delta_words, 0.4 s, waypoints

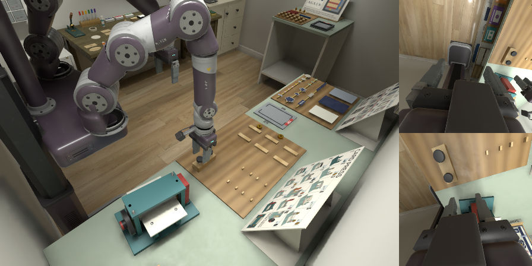R 39 681 599, -1 100 -2, 64 -1 -77, 46. L -112 532 908, 0 100 0, 70 0 -71, 94. Base. Camera 1679, 3 69 72, 100 -5 0

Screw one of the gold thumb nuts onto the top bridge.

R right 105 down 33 away 115 tipaway 1 ccw 3 L left 1 B500500500
